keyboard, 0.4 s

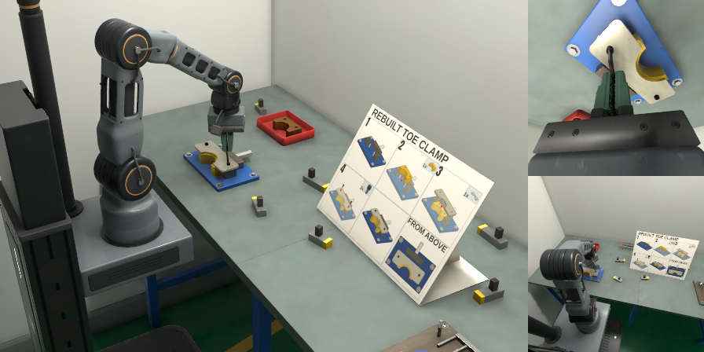R -100 890 1652, 1 100 1, -100 1 3, 4. Base. Camera 985, 0 51 86, 100 0 0

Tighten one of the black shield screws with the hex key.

> d11 f1 e17 x3
